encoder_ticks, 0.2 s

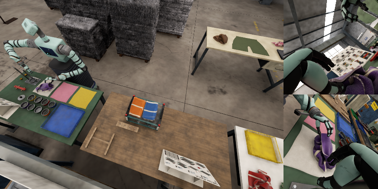R joints 42 86 -40 138 102 -57 13, 348 -196 982, 0 0 -100, 45 89 0, 40, tips 13 13 104, 17 66 105, 3 66 105. L joints -1 24 -36 116 5 -1 9, 392 19 885, 64 -56 -53, -40 36 -85, 40, tips 12 -13 104, 17 -66 105, 4 -66 105. Torso joints 266. Base. Camera 962 1454 2125, -52 -13 -85, -28 96 2
2524,3030,1590,3615,3204,1399,2195,40,13,13,104,17,66,105,3,66,105,2035,2320,1634,3365,2110,2042,2154,40,12,-13,104,17,-66,105,4,-66,105,266,0,0,2048

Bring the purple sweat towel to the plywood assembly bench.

2524,3030,1590,3616,3204,1400,2195,40,13,13,104,17,66,105,3,66,105,2041,2313,1633,3358,2110,2039,2154,40,13,-13,104,17,-66,105,4,-65,105,266,0,0,2048
